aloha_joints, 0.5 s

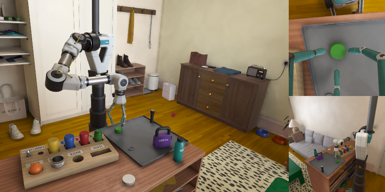R joints 51 52 -80 131 58 -90 32, 402 -165 75, -1 0 -100, 71 71 0, 66, tips 0 -39 199, 34 20 200, -34 20 199. Torso joints 441. Base. Camera 1262 -1061 738, -56 75 -35, 78 62 8
[0.894, 0.906, -1.394, 2.283, 1.020, -1.562, 0.556, 0.38, 0.000, -0.039, 0.199, 0.034, 0.020, 0.200, -0.034, 0.020, 0.199, 0.441, 0.000, 0.000, 0.000]

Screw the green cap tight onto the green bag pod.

[0.866, 0.888, -1.423, 2.250, 0.964, -1.531, 0.516, 0.37, 0.000, -0.040, 0.200, 0.034, 0.020, 0.200, -0.034, 0.020, 0.199, 0.441, 0.000, 0.000, 0.000]
